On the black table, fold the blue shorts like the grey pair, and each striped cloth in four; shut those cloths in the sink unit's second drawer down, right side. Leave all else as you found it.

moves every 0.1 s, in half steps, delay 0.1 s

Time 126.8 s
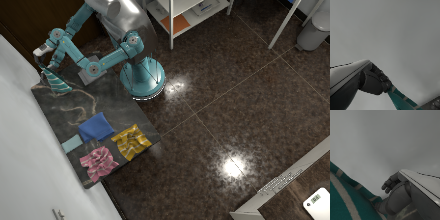C569 R284888456530514406405500470038t515521624i521573626m504573626e316880577 L299827459464587465563550560000t515453623i522449626m504457624e380838452

hold
hold
hold
hold
hold
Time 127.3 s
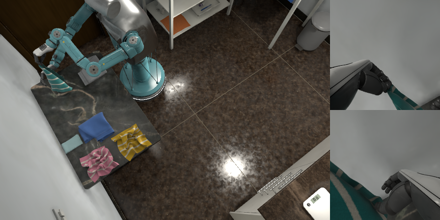C569 R284888456530514406405500470038t515521624i521573626m504573626e316880577 L299827459464587465563550560000t515453623i522449626m504457624e380838452

hold
hold
R503498498t500504500i500496500m500495499
R504498495t500505500i500495500m500494499
R505498494t500505500i500494500m500494500
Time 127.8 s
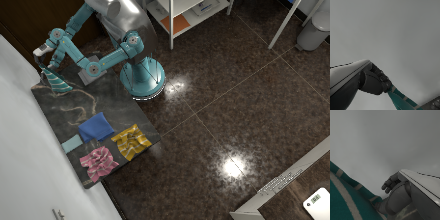C569 R284888456530514406405500470037t515521624i521573626m504573626e316880577 L299827459464587465563550560000t515453623i522449626m504457624e380838452

R506498495t500504500i500494500m500495500
R506498495t500504500i500494500m500495500
R505498496i500494500m500495500
R506498498t500504500i500494500m500495500
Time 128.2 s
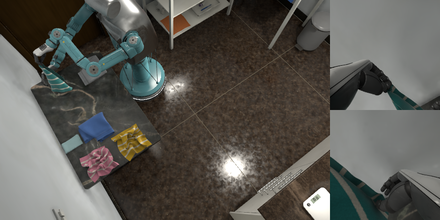C569 R286888455530514406405500470024t515527624i521565626m504565625e317880576 L299827459464587465563550560000t515453623i522449626m504457624e380838452

R507498499t500504500i500494500m500495500
R506500501t500504500i500494500m500495500
R506500501t500504500i500494500m500495500
R508500501t500504500i500494500m500495500
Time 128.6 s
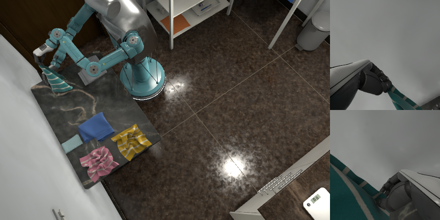C569 R287887455530514406405500470013t516531624i521558626m504559625e317881576 L299827459464587465563550560000t515453623i522449626m504457624e380838452

R508500501t500504500i500494500m500495500
R507500502t499504500i500493499m500494500
R508500501t499505500i500493498m500494500
Rt500505500m500494500
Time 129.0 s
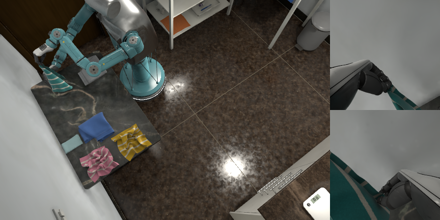C569 R288887455530514406405500470002t516536624i521551626m504553626e318882577 L299827459464587465563550560000t515453623i522449626m504457624e380838452

Rt500506500m500495500
Rt500507499
Rt501510497i499494498m501496498
Rt503524490i498484493m501491495
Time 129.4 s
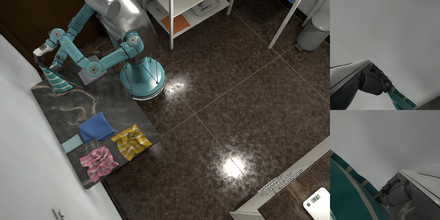C569 R289887455530514406405500470000t515537626i522550626m504548626e319882577 L299827459464587465563550560000t515453623i522449626m504457624e380838452

Rt505536482i496476488m502487492
Rt506539479i497474486m502487492
Rt506539479
Rt506537480
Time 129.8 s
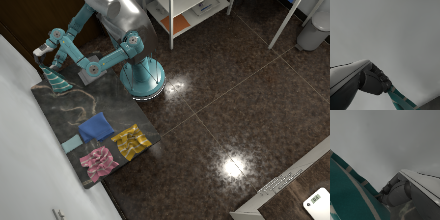C569 R289887455530514406405500470000t514540625i521548625m503545625e319882577 L299827459464587465563550560000t515453623i522449626m504457624e380838452

hold
hold
Rt506537480i496475486
hold
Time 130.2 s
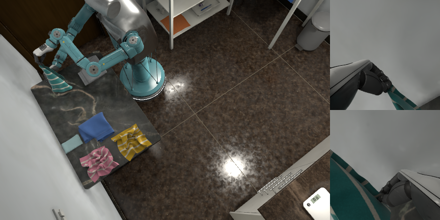C569 R289887455530514406405500470000t514540624i521548625m503545625e319882577 L299827459464587465563550560000t515453623i522449626m504457624e380838452

hold
hold
hold
hold
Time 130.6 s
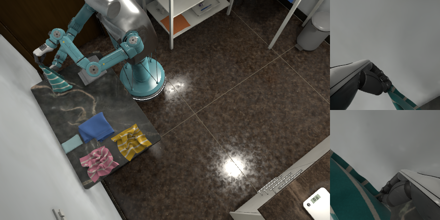C569 R289887455530514406405500470000t515540624i522548625m503545625e319882577 L299827459464587465563550560000t515453623i522449626m504457624e380838452

hold
hold
hold
hold
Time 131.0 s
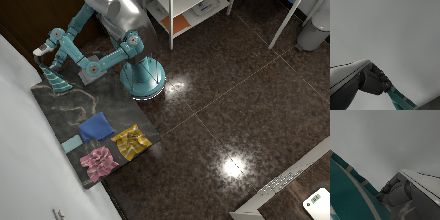C569 R289887455530514406405500470000t515540624i522548625m503545625e319882577 L299827459464587465563550560000t515453623i522449626m504457624e380838452

hold
hold
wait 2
R497494512505500506500 L505500496500504500500
R495488526510498513500 L510500490500508500500
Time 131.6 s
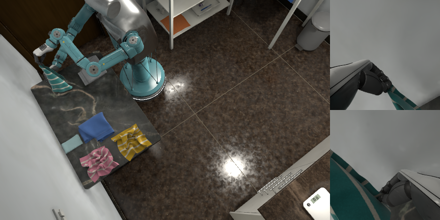C569 R289887455530514406405500470000t515540624i522548625m503545625e319882577 L299827459464587465563550560000t515453623i522449626m504457624e380838452

R495486532511498514500e465468537 L513498487500510500500e518502474
R496484531512498516500e467464536 L514498489500510500500e521498471
R493480531514498517500 L516500488500510500500e524498469
R495480532515496519500 L517500486500512500500e525500468
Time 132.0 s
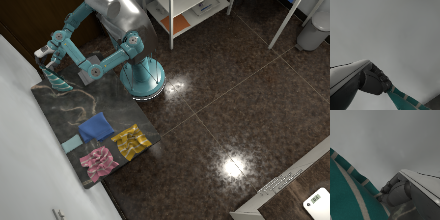C569 R288885461529524407405492469000t515540624i522548625m503545624e313877584 L301827457461586468566550555000t515453623i522449626m504457624e383839447

R496478534516496521500 L516500485500514500500e525504470
R496474534516496521500 L518500484502514499500
R496468534517496522500 L521500484502516499500
R496464534518496524500 L522500483500516500500
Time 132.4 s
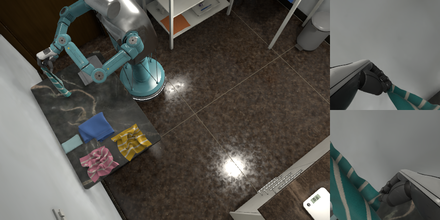C569 R287880469526539412408482465000t515541624i522549625m503545624e306867591 L305827454459587472572550549000t515453623i522449626m504457624e389840441

R499462534521496527500m502490494 L524500479500516500500
R499456534522496528500 L524500479500518500500
R502450532522496528500t505536480 L525500480500518500500
R504448528522496528500 L525500480500518500500
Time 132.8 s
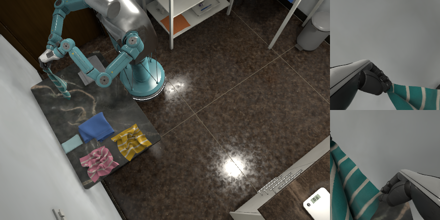C569 R286873477519556419414470459000t515542624i522549625m504546625e301853598 L310827450455587477577550539000t515453623i522449626m504457624e396843435

R506450523522496528500e489432511 L526504478500518500500e535522480
R506450521522496528500e492434509 L526510478502520499500
R508452517522496528500e495440504 L524514479502520499500
R510454513522496528500e497446500 L524518479500518500500
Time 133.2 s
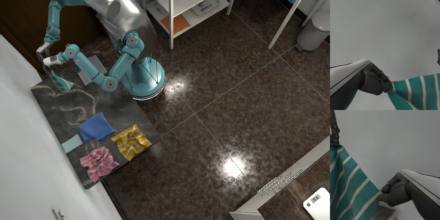C569 R287862482507571430422460452000t515542624i522549625m504546625e299839601 L315828446453587484582550528000t515453623i522449626m504457624e404847430

R512456509521496527500e498450494 L524520482500516500500m501504497
R512460503520496525500e499454488 L521522481500516500500
R513462500518498524500 L519522482500516500500t507473484
R513466497517498522500 L519522482500514500500t502505502i499500499m499488505
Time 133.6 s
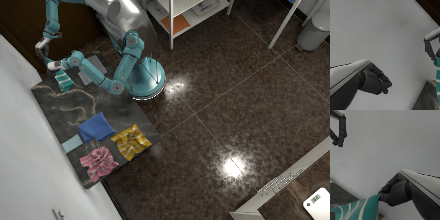C569 R288853485493581442433453443000t515543624i522549625m504546625e298828600 L320832442451587490585550517000t513449621i522452625m505462619e413852426

R515470496516496521500 L519522485500514500500t502505502
R514474495515496519500 L516522485500512500500t502503501i499503499m499489505
R514476492514498517500t506534481 L513522487500512500500t504484492i497519492m500496502
R514478492512498516500 L514522489502510499500t502487493i498518493m499496503
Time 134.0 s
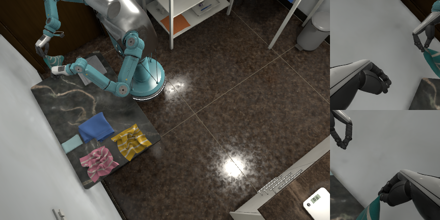C569 R291847485481585452442451436000t514543623i522549625m504547626e298821596 L324837438450586495586550508000t514450622i522446626m505460619e421855424

R514480492512498516500 L514522489502510499500t501496498i499510497m498493505
R514484492511498514500 L513518490500510500500t500504501i497502500m498491506
R508490494506500508500 L507512492t498511503i497495502m498491505
hold
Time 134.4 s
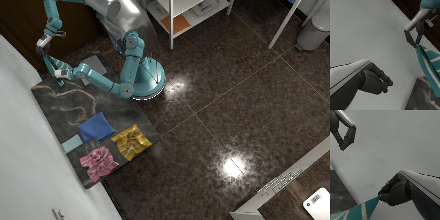C569 R293843483471587459448450430000t514544623i522549625m504547626e299816591 L327841436450587499587550501000t515447620i525451625m504458621e427858424

Lt498509502i499500500m498492505
Lt498508501i500501500
Lt498509501
Rm502487492 Lt497509501i501499500
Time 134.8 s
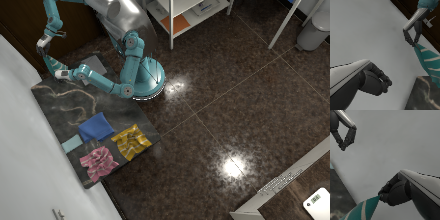C569 R294842483470587460449450430000t514544623i522549625m504547626e299816590 L327842436450587499587550501000t515448619i523449626m504459620e427858424

hold
Lt496508501i501497501
hold
Lt495508501i502496501
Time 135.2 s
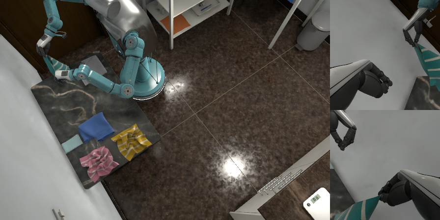C569 R294842483470587460449450430000t514544623i522549625m503547626e299816590 L327842436450587499587550501000t515450618i524451625m505461619e427858424

hold
hold
Lm497489507
hold
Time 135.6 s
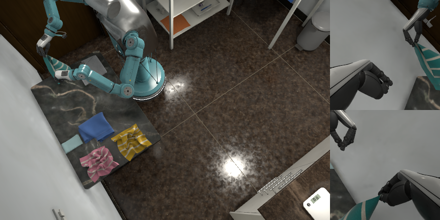C569 R294842483470587460449450430000t514544623i522549625m503547626e299816590 L327842436450587499587550501000t515451617i525451625m505461619e427858424

hold
hold
hold
hold
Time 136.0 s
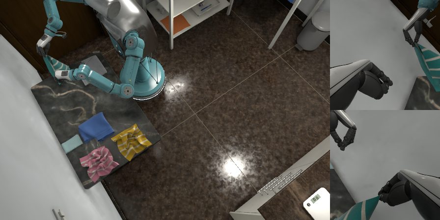C569 R294842483470587460449450430000t514544623i522549625m503547626e299816590 L327842436450587499587550501000t515451617i525451625m505462619e427858424

Lm496488507
hold
hold
Lm496488508
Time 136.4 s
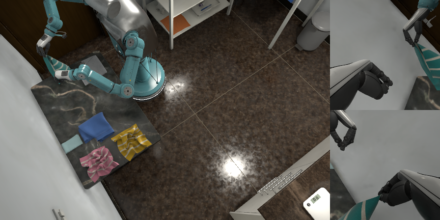C569 R294842483470587460449450430000t514544623i522549625m503547626e299816590 L327842436450587499587550501000t515451617i525451625m505462618e427858424

hold
hold
hold
hold
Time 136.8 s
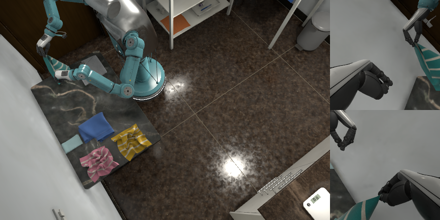C569 R294842483470587460449450430000t514544623i522549625m503547626e299816590 L327842436450587499587550501000t515451617i525451625m505462619e427858424

hold
hold
hold
Lm495488508
hold
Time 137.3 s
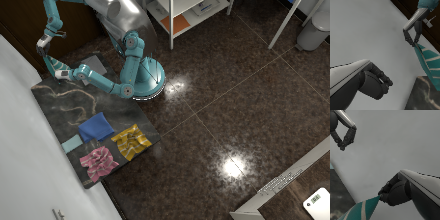C569 R294842483470587460449450430000t514544623i522549625m503547626e299816590 L327842436450587499587550501000t515451617i525451625m505462619e427858424

hold
hold
hold
hold
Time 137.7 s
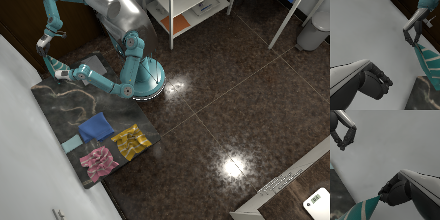C569 R294842483470587460449450430000t514544623i522549625m503547626e299816590 L327842436450587499587550501000t515451617i525451625m505462619e427858424

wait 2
R505492491500498500500 L508506497504496505500t495507501i502494502m494486508
R511486479500496500500e504484482 L514514492509492508500t495516502i501486503m494480509
R517480469500494500500 L523518487513490510500t495528503i502478504m494469510
R520476464500492500500 L526520485515490513500t495529503i502479503m496471505
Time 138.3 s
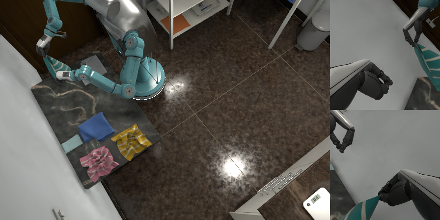C569 R295841481471587459450450429000t514544623i522549625m503547626e299814588 L328843435447585501585552505000t515453617i526447627m503457622e430860424

R520472461498492501500 L528524483518488516500t499520502i500482502
R524470459498492501500 L528526483518486516500t501509501i498491499m501491498
R523472462500492500500 L528524483517486515500t502503502i498492499
R520474464500492500500 L526522485514486515500t502500502i498496499m502498499
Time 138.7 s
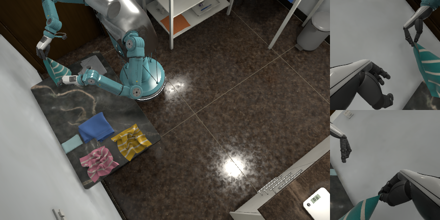C569 R299835473473586458454450427000t514544623i522549625m503547626e301811581 L334848432438578506578560520039t511481621i526426630m500428627e441868426

R517478469 L520520487513488513500i498499499m502499500
R514482476498496501500e508486481 L515516491510492510500t502499501i498503498m502500500
R507490487 L509510495506496505500i498503498m502500500
R502496496500498500500 Lt501499501m501500499
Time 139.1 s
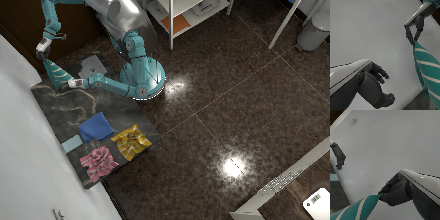C569 R303830466475586456457450425000t514543623i522549625m503547626e303808575 L338852429430571508570564532041t513482623i523425628m502426626e449874430

Lt501499501m501500499
Li499500499
Lt501499501i499501499m501500500
hold
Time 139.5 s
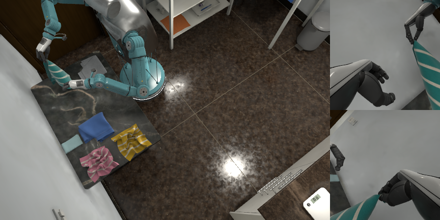C569 R303830465475586456458450424000t514544623i522549625m503547626e303808575 L339852429430571508569564533040t514481624i522426626m503426625e450874430

hold
hold
R499498498500496500500 L503506500506498501500
R500496497500492500500t505528486i496478489m502490493 L506514501511498504500
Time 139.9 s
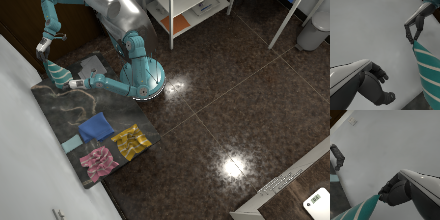C569 R303830465475586456458450424000t514544623i522549625m503547626e303808575 L339852429430571508569564533039t515480624i521427625m504426625e450874430

R499494496499490498500t504523490i497482491m502492495 L507516499514498505500
R499496496499488498500t504519492i497484493m502493496 L507516499512496503500
R499496496500488500500t503517494i497486494m501493496 L507518499512496503500
R500496497500488500500t502515494i498487494 L507520499515498503500
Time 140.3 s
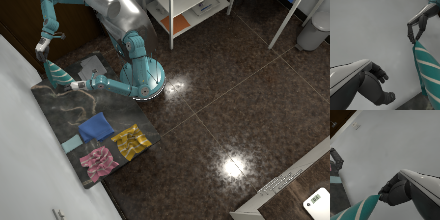C569 R303829464479586454463450422000t515543624i522550625m507548627e302808576 L340855429428568513567563540038t515480624i521427625m504426625e452877433

R500494497500488500500t501514495i496488495m498493496 L507520499516498505500
R499494496500486500500t501513495i493491496m499494496 L507520502516496505500
R499494496500486500500t501512495 L507522502518496504500
R499494496500486500500t502511496m501495497 L508522501518496504500
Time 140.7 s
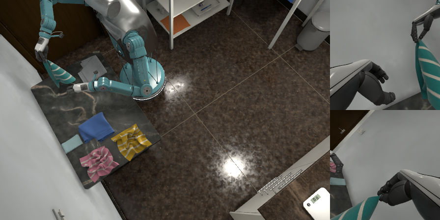C569 R303828463483586453471450419000t514543624i523549625m503547626e302809577 L342860429426564519564560549038t515480624i521427625m504426625e455881437

R499494496500484500500 L508524501519496505500
R498494494500482500500 L508524501521496507500
R498494494500482500500t503511496m501496498 L507524499522496506500
R501494494500482500500i499491496 L508526501524496504500
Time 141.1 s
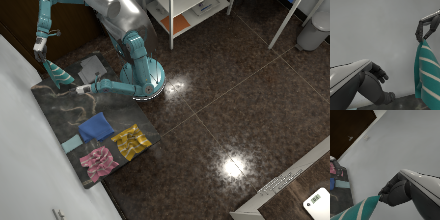C569 R303826462489587451481450416000t513542624i521548625m503547625e302809577 L343864430423558526560554559038t515480624i521427625m504426625e458886442

R501494494500480500500 L508526501524494504500
R499496496499480498500e499504496 L508526501525494506500
R498496494499480498500 L508526501525494506500
R499496496500478500500i499492497 L507526502525494506500
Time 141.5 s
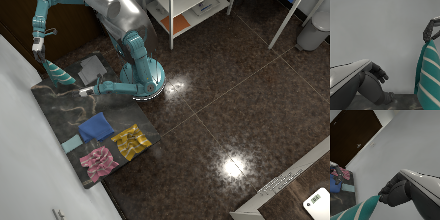C569 R304825461496586450493450414000t513541624i521548625m504547625e302810577 L345870430419549533556544570038t515480624i521427625m504426625e460890448

R499498496501478502500 L507524502525496506500
R499500496501478502500 L506522501525496506500
R501500494500478500500 L506522501522498506500
R498502494500476500500 L504522502521502504500
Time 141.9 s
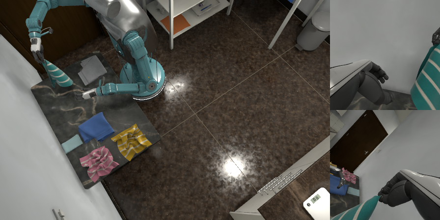C569 R304825460504587450507450414000t513541624i522547625m504547626e301815574 L346874431416539538551532580038t515480624i521427625m504426625e462894454

R498500494500474500500 L504520502518506501500
R499500496500474500500 L503518500517506502500
R500500497498476501500 L503518500517504502500
R500500497498478501500 L503516500516504501500
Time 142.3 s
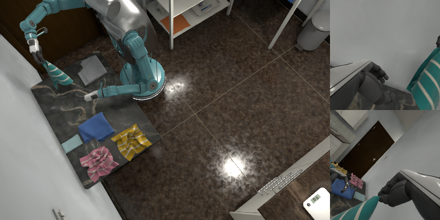C569 R304825459514587452523450416000t513541624i522547625m504548626e302821567 L347879431417531545553522582038t515480624i521427625m504426625e464893454

R500500497500480500500 L503514500514504502500
R502502496500480500500 L503514500514504502500
R500500497501480502500 L503512500514504502500
R500500497501482502500 L503510500513504500500
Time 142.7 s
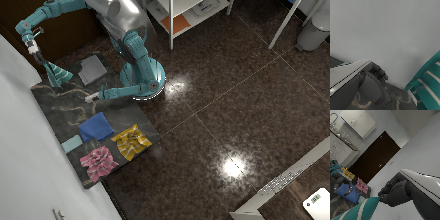C569 R304825458521586454536449422000t513541624i522547625m504548626e304823560 L348882432418525551555513583038t515480624i521427625m504426625e466892453

R500498497500484500500 L503510500511504501500
R500500497500484500500 L500510500511504501500
R500500497500486500500 L500508500511502501500
R500500497500486500500 L501508502508502501500
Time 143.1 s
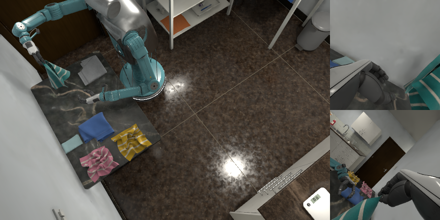C569 R305825458527586457546450427000t513541624i522547625m504548626e308821553 L348884432419519555557506582038t515480624i521427625m504426625e467891452

R500500497501486502500 L501508502508504501500
R502500499501488502500 L500506500508504501500
R503500500500492500500 L500504500506502501500
hold
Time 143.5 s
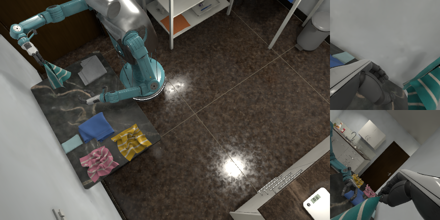C569 R305825458531587460553450432000t513541624i522547625m504548626e314817545 L348885432420514558559501581038t515480624i521427625m504426625e466891452

hold
hold
hold
hold
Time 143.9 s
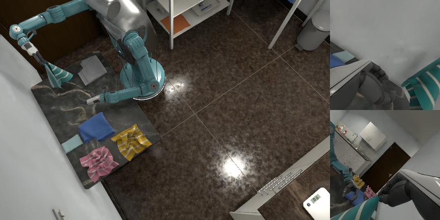C569 R305825458531586461554450433000t513541624i522547625m504548626e315817544 L348885432420514559559500581038t515480624i521427625m504426625e466892453

hold
hold
hold
hold
